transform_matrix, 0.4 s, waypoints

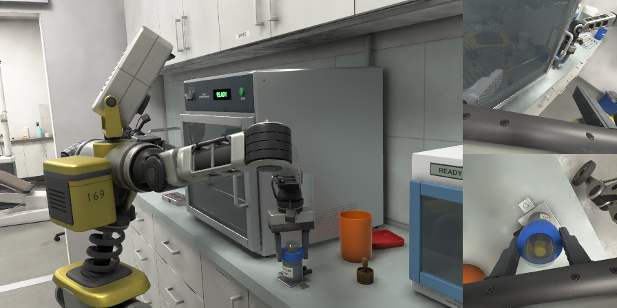R 304 -386 71, 0 0 -100, -76 65 0, 58. L 324 140 310, 26 -91 -33, -95 -29 5, 110. Base. Camera -531 -997 499, 71 69 -15, 69 -72 -6
right matrix: -0.648 -0.762 0.003 0.304 -0.762 0.648 0.001 -0.386 -0.002 -0.002 -1.000 0.071; gripper: 0.058
left matrix: 0.139 -0.954 0.264 0.324 -0.301 -0.295 -0.907 0.140 0.943 0.046 -0.328 0.310; gripper: 0.110
base: 0.000 0.000 0.000

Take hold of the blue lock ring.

right matrix: 0.016 -1.000 0.002 0.304 -1.000 -0.016 0.002 -0.386 -0.002 -0.002 -1.000 0.071; gripper: 0.071
left matrix: 0.138 -0.954 0.267 0.323 -0.300 -0.297 -0.906 0.140 0.944 0.045 -0.327 0.310
